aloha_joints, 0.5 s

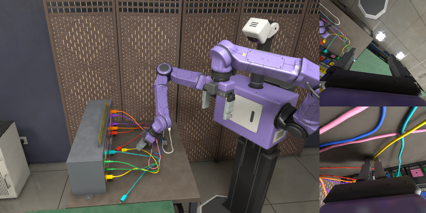R joints 112 61 42 121 -112 -85 140, 501 -345 20, 47 -40 -79, 65 76 0, 15. L joints 151 23 65 88 5 -120 97, 417 75 409, 0 0 -100, 0 100 0, 94. Torso joints 750. Camera 1051 575 821, -53 -71 -46, -81 59 1
[2.631, 0.406, 1.129, 1.538, 0.082, -2.101, 1.686, 1.00, 1.956, 1.064, 0.728, 2.120, -1.947, -1.479, 2.440, 0.16, 0.750]

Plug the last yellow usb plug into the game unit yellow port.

[2.631, 0.406, 1.129, 1.538, 0.082, -2.100, 1.686, 1.00, 1.961, 1.069, 0.724, 2.128, -1.940, -1.488, 2.445, 0.16, 0.750]
